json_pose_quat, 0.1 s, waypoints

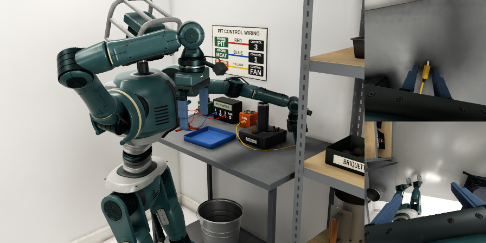R 383 -327 441, 0 0 -100, 0 -100 0, 110. L 487 637 14, 15 12 -98, 66 -75 1, 32. Base. Camera 794 -1191 752, -44 84 -32, 89 45 -5
{"right": {"position": [0.383, -0.327, 0.441], "rotation": [0.000, -1.000, 0.000, 0.000], "gripper": 0.110}, "left": {"position": [0.487, 0.637, 0.014], "rotation": [0.030, -0.931, -0.353, -0.090], "gripper": 0.032}, "base": [0.000, 0.000, 0.000]}

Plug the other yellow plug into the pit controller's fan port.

{"left": {"gripper": 0.000}, "base": [0.000, 0.000, -0.001]}
